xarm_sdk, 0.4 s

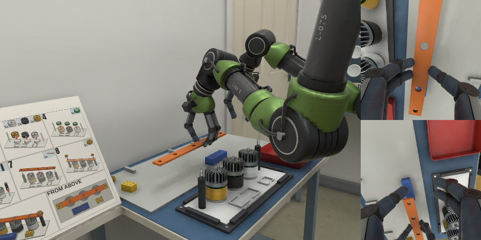R 477 -136 150, -3 0 -100, -100 8 3, 43, tips 0 -30 145, 12 29 146, -12 30 146. L 519 24 99, -5 2 -100, 100 2 -4, 22, tips 0 20 144, 12 -19 146, -12 -19 146. Base. Camera 2 701 375, 64 -73 -24, -75 -66 -4
right.set_servo_cartesian([477.3, -136.0, 150.4, 178.0, -0.2, -94.5])
right.set_gripper_position(290)
right.move_thumb(0.0, -30.5, 145.0)
right.move_index(11.5, 29.5, 146.4)
right.move_middle(-11.5, 29.9, 146.1)
left.set_servo_cartesian([519.0, 24.3, 98.9, -177.4, -1.3, 91.0])
left.set_gripper_position(148)
left.move_thumb(0.0, 20.3, 144.2)
left.move_index(11.5, -18.6, 145.7)
left.move_middle(-11.5, -19.1, 145.7)
base.move(0.0, 0.0, 0.0)

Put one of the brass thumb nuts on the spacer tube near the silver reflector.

right.set_servo_cartesian([560.8, -198.1, 113.0, 179.3, -0.6, -102.2])
right.set_gripper_position(292)
right.move_thumb(0.0, -30.8, 144.9)
right.move_index(11.5, 30.3, 146.3)
right.move_middle(-11.5, 30.0, 146.1)
left.set_servo_cartesian([414.3, 24.3, 128.4, -177.1, -2.5, 91.5])
left.set_gripper_position(50)
left.move_thumb(0.0, 0.4, 136.1)
left.move_index(11.5, -2.2, 139.4)
left.move_middle(-11.5, -1.9, 139.6)
base.move(0.1, -0.1, 0.0)
